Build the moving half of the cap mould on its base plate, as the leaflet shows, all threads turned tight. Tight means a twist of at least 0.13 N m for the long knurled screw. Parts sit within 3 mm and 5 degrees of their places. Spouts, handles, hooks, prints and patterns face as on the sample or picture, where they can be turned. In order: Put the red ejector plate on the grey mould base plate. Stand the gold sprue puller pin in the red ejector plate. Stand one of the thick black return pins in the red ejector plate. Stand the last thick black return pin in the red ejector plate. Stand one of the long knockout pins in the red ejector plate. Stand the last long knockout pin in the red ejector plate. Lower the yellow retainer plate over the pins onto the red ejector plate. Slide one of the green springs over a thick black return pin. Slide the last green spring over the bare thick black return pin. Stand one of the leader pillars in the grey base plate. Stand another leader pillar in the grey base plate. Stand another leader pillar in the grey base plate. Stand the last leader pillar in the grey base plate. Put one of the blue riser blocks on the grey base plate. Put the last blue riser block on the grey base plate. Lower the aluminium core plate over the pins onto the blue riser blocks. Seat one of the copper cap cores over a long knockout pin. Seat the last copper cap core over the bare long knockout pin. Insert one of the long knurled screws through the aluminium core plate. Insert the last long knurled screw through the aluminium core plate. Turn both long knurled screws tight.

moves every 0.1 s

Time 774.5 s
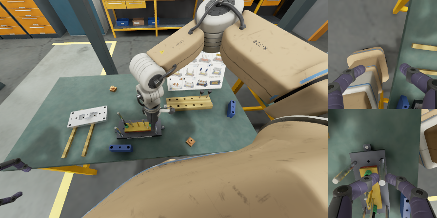C555 R488621309500600500493500400008t500487646i500512646e531525326 L375613252500600500477500597059t500538645i500463646e360526204 E476556

R502504499
R501504500
R501504500
hold
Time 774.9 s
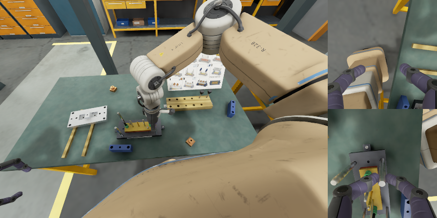C555 R487622309500600500493500400008t500487645i500512646e531526327 L375613252500600500477500597059t500538645i500463646e360526205 E476556

Rt500509497i500487495
Rt500510496i500485494
Rt500511495i500484493
R502502499
R502497499
R502492499i500483493
R502488499
